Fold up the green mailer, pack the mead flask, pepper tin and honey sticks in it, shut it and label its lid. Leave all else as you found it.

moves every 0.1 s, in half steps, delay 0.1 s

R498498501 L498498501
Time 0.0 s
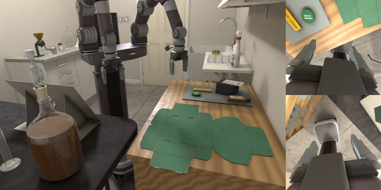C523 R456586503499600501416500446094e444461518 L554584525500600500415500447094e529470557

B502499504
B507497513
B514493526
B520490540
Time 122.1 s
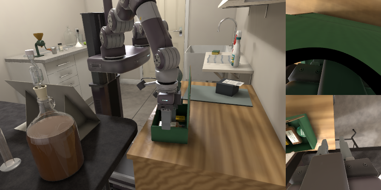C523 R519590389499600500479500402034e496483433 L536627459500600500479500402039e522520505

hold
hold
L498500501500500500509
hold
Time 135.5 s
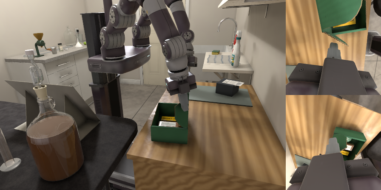C523 R537583405519598506403520487000e499476441 L555583477493594467415512552000e535474531

R500498503500500500540 L500498503498500501540
R500498503500500500532 L498498501498500501535
L498498501500500500500
hold
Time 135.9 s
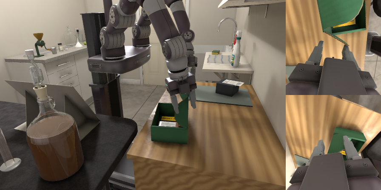C523 R538583405519598507403520487063e500476440 L555583477492594467415512552063e535474531

R499496508501500504500 L496496498
R499492516503498510500 L490494490
R499492526501498512500 L487494480
R501496534500500507500 L487496470
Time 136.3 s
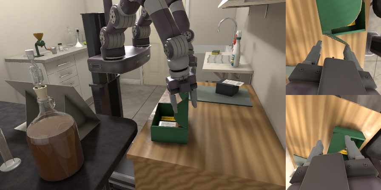C523 R538583406514599508402515487063e501476442 L554583475492594467415512552063e534474529

R504498538 L488498469
R504498535 L488500471
R502500529 L489500476
R500502523 L491500484
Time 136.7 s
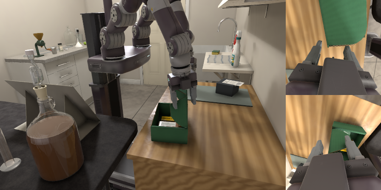C523 R538583413512599508402513487063e502473445 L551583468492594467415511552063e532477526

R488508517 L484508495499498498500
R470520513500500497500 L467518503496498495500
R460524510 L460522508497500492500
R462520509499500496500 L463520511498500491500
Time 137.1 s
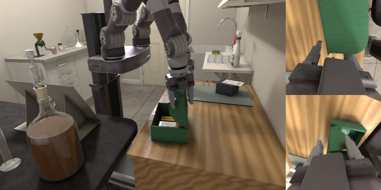C523 R535586416513599508402514487063e501473445 L547586467495594466415514551063e529477524

R466518508 L467518510498500494500
R470518508499500498500 L470520510498500494500
R473520508499500498500 L476522511497500492500
R475522507500500497500 L476524511500500493500
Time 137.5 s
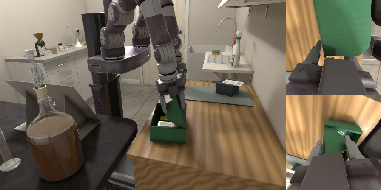C523 R528590417516599507402516486063e498474442 L540590468500593465416520551063e524478523

R475524504500500497500 L477526510500500493500
R478526504499500498500 L480528510498500494500
R481526505499500498500 L483528511498500494500
R482528503499500498500 L484530512500500493500
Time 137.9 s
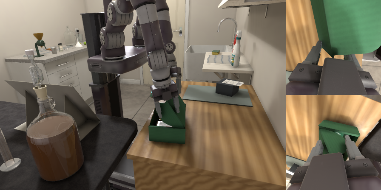C523 R523596418518598507403519486063e497477439 L536596470506593463418525551063e520483524

R488522501499500498500 L490524510501500494500
hold
R498502501 L499502506500500500500
hold
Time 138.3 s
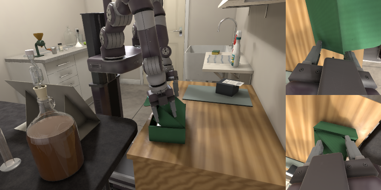C523 R521600418519598507403520486063e496479437 L534600471509593463419528551063e518487525

L498500504
hold
hold
R498498501500500500519 L506502501508498494500
L513504497513494487500
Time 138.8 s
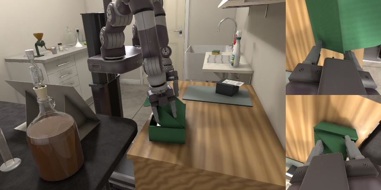C523 R521600418519598507403520486063e496479437 L534600471509593464419528551063e518486523

L515508496513492485500
L515508496515494483500
L517506499517494482500
L520508500521490479500
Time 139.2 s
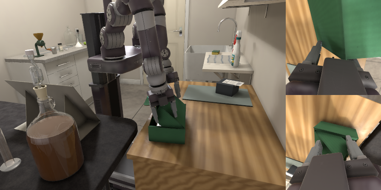C523 R521600417519598507403520487082e496479437 L538602470521595476420531551063e517485513

R498494501497494500500 L518512501520490480500
R497488490496480501500 L508512501511496489500
R495478484493464500500 L503514500
R492460486490448500500 L503518500
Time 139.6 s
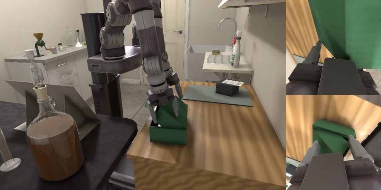C523 R521598416518598507405519476082e496478437 L540603470533594487421535550063e514489511

R490444493488438501500 L504520502
R488438501487436503500 L504520502
R489442511488434501500 L502516503
R487460520491434502500
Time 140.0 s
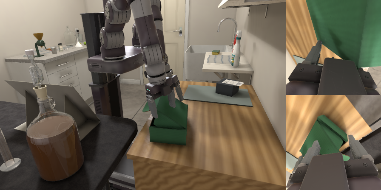C523 R518586415515599505426515434082e492469444 L541606470533594487421535550063e515491510

R485478524490434503500
R486490528491434502500
R486494531492434503500
R486498531492434503500
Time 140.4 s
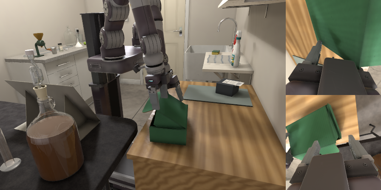C523 R515582420512599506468509406082e491465448 L541606470532594487421535550063e515491510

R486498531491434502500
R487498533491434502500
R490498533492434503500
R492498536492434503500
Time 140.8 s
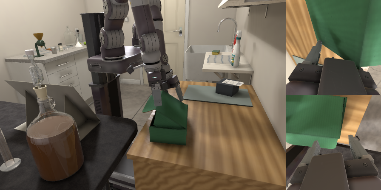C523 R512582427508600504518502402082e491462452 L541606470532594487421534550063e515491510

R498498540494434502500
R503498540495434504500
R507500542496434505500
R511500544495434504500
